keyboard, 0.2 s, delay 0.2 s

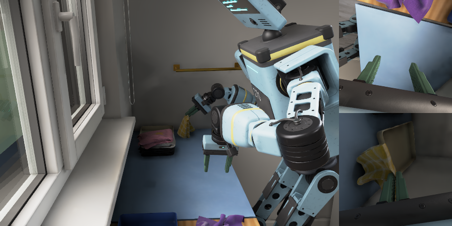R 89 530 1655, -76 64 12, -65 -76 -1, 5. L 147 504 967, -8 97 23, -100 -7 -2, 61. Base. Camera 1416, -1 30 95, 100 3 0

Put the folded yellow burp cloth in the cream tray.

R> a12 f12 l5 z2
